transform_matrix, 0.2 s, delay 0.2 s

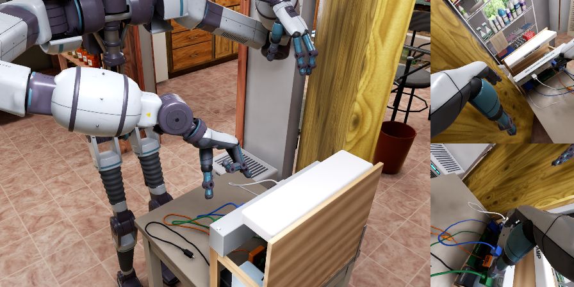R 638 11 262, 43 3 -90, -6 100 0, 82, tips 22 -13 152, 22 125 154, 9 54 93. L 500 336 480, 0 0 -100, -100 0 0, 119, tips 21 13 152, 30 -130 154, 6 -130 154. Camera 1244 -489 873, -68 51 -53, 60 80 0
right matrix: -0.903 -0.059 0.425 0.638 -0.053 0.998 0.026 0.011 -0.426 0.001 -0.905 0.262; gripper: 0.082; thumb: 0.022 -0.013 0.152; index: 0.022 0.125 0.154; middle: 0.009 0.054 0.093
left matrix: 0.000 -1.000 0.000 0.500 -1.000 0.000 -0.001 0.336 0.001 0.000 -1.000 0.480; gripper: 0.119; thumb: 0.021 0.013 0.152; index: 0.030 -0.130 0.154; middle: 0.006 -0.130 0.154

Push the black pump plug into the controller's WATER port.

right matrix: -0.883 -0.085 0.461 0.567 -0.070 0.996 0.049 -0.024 -0.463 0.011 -0.886 0.250; gripper: 0.062; thumb: 0.021 0.003 0.153; index: 0.021 0.112 0.154
left matrix: 0.001 -1.000 0.000 0.499 -1.000 -0.001 0.000 0.335 0.000 0.000 -1.000 0.481
